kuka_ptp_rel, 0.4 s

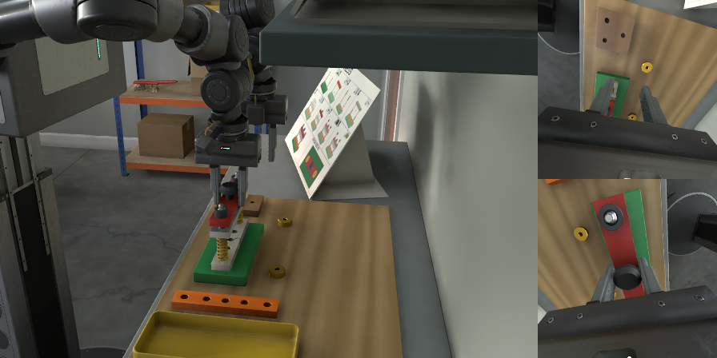R joints 106 9 -115 102 -65 11 81, 495 -80 135, 0 0 -100, -98 -18 0, 35. L joints 112 6 -118 101 -62 17 104, 499 66 169, 0 0 -100, 98 19 0, 42. Torso joints 794. Base. Camera 873 -951 588, -30 87 -40, 94 33 1

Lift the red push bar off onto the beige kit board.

R: PTP_REL {A1 2.48, A2 0.55, A3 1.64, A4 0.83, A5 -1.49, A6 2.44, A7 0.39}
R: GRIP(27.2)
L: PTP_REL {A1 0.04, A2 0.03, A3 0.05, A4 0.20, A5 -0.01, A6 -0.09, A7 0.15}
